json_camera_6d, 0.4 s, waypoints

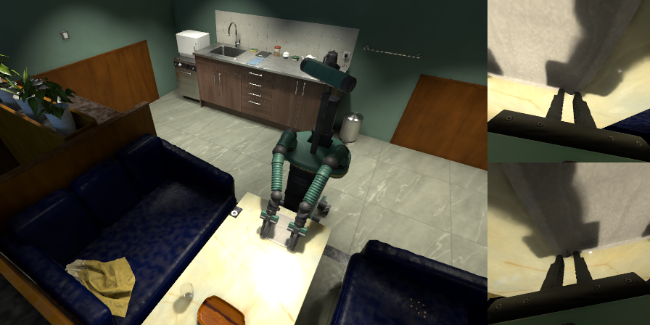R 126 459 1635, -30 95 11, 87 32 -37, 21. L 288 517 1567, -30 95 11, 87 32 -37, 19. Base. Camera 2131, 0 -76 -65
{"right": {"position": [0.126, 0.459, 1.635], "rotation": [0.383, 0.012, 0.924, 0.873, 0.321, -0.366], "gripper": 0.021}, "left": {"position": [0.288, 0.517, 1.567], "rotation": [0.381, 0.016, 0.924, 0.873, 0.322, -0.365], "gripper": 0.019}, "base": [0.000, 0.000, 0.000]}

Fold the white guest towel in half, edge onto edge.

{"right": {"position": [0.130, 0.463, 1.637], "rotation": [0.386, 0.003, 0.923, 0.873, 0.322, -0.366], "gripper": 0.007}, "left": {"position": [0.285, 0.517, 1.569], "rotation": [0.381, 0.010, 0.925, 0.875, 0.319, -0.364], "gripper": 0.006}, "base": [0.000, 0.000, 0.000]}
